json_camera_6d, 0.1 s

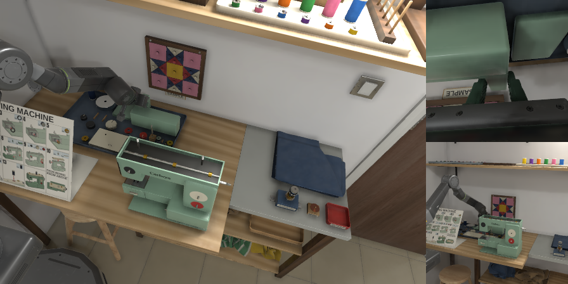R -314 -173 1145, 6 1 100, -96 -27 6, 33. Base. Camera 892, 12 -63 -77
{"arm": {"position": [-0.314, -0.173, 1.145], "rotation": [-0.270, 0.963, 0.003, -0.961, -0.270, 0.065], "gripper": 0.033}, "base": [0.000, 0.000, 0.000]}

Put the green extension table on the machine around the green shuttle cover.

{"arm": {"position": [-0.309, -0.194, 1.117], "rotation": [-0.267, 0.964, 0.002, -0.961, -0.267, 0.068], "gripper": 0.000}, "base": [0.000, 0.000, 0.000]}
